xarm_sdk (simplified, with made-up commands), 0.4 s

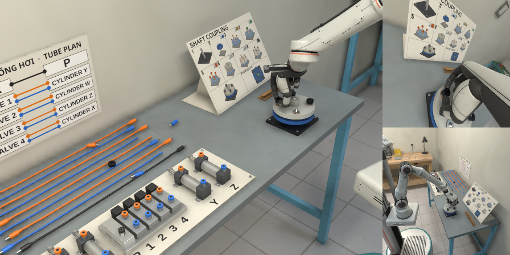R 596 124 80, 0 0 -100, 92 -40 0, 8, tips 21 45 155, 28 85 156, 9 64 98, -14 59 88, -31 58 79. Base. Camera -411 1035 880, 73 -39 -56, -50 -87 -4
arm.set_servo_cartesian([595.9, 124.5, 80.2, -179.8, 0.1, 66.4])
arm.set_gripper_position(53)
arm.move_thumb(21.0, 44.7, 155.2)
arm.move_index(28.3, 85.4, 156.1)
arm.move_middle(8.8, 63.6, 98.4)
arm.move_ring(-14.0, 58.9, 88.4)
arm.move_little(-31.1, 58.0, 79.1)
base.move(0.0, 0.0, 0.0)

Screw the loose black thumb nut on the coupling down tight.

arm.set_servo_cartesian([595.9, 125.0, 80.2, -179.9, 0.1, 66.4])
arm.set_gripper_position(96)
arm.move_thumb(24.5, 39.5, 154.2)
arm.move_index(25.9, 89.9, 155.2)
arm.move_middle(8.8, 63.6, 98.5)
arm.move_ring(-14.0, 58.9, 88.6)
arm.move_little(-30.3, 58.1, 78.3)
base.move(0.1, 0.1, 0.0)
